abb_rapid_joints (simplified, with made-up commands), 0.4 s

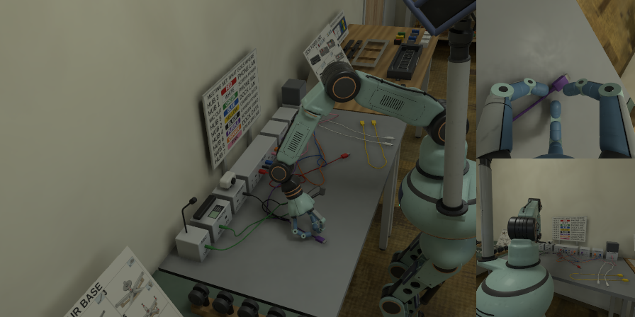R joints -28 51 96 24 53 -93, 319 287 823, -50 14 -85, -16 95 25, 26, tips 0 -21 132, 18 10 132, -18 10 133. Torso joints 303. Base. Camera -65 1486 1977, 40 -73 -55, -90 -42 -9
MoveAbsJ [-28.1,51.1,96.5,23.5,53.0,-93.4], v10, fine, tool0;
g_MoveTo 25.6;
Set_thumb [0.0,-20.8,132.4];
Set_index [18.2,10.4,132.4];
Set_middle [-17.9,10.2,132.6];
Set_torso [302.9];
Set_base [0.0,0.0,0.0];

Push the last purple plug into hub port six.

MoveAbsJ [-28.6,52.8,96.9,24.7,50.8,-94.0], v50, fine, tool0;
Set_thumb [0.0,-21.4,132.4];
Set_index [18.5,10.3,132.5];
Set_middle [-18.4,10.5,132.7];
